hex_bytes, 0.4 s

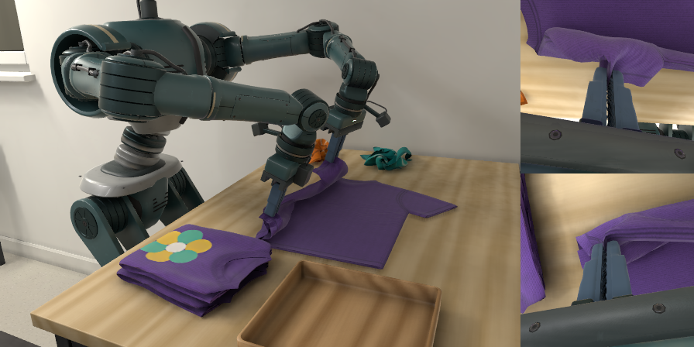R 10 338 811, -31 94 16, 45 -1 89, 2. L 160 304 1040, -25 94 22, -65 0 -76, 4. Base. Camera 1203, -1 31 95, 100 4 0

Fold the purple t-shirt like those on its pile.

6E37FA83B80B99A7EDFD0A687798C88A06B49AFFC5800800800
